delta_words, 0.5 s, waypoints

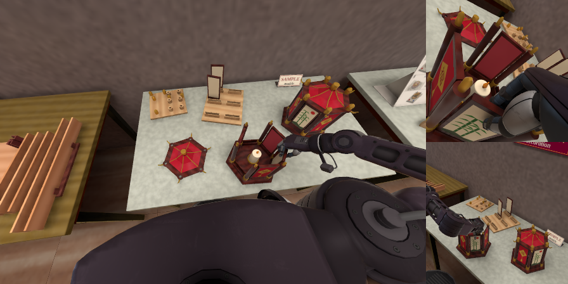R 276 514 220, -2 100 -4, -82 1 58, 6, tips 12 28 105, 21 45 106, 6 48 106, -9 35 49, -18 34 45. Base. Camera 692, 0 88 47, 100 0 0

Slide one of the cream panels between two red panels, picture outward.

R right 0 open 31t501486499i500519500m500516500r500499504l500498503 B500500500
